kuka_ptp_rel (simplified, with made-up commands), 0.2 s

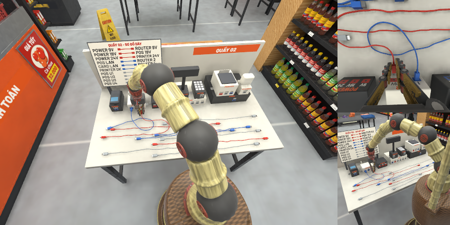R joints -10 40 26 71 0 42 26, 706 123 850, 1 0 -100, 26 96 0, 12. Torso joints 253. Base. Camera 48 167 1734, 54 -21 -82, -36 -93 0

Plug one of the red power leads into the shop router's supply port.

PTP_REL {A1 0.16, A2 -0.07, A3 0.02, A4 0.08, A5 0.01, A6 -0.02, A7 -0.17}
GRIP(0.0)
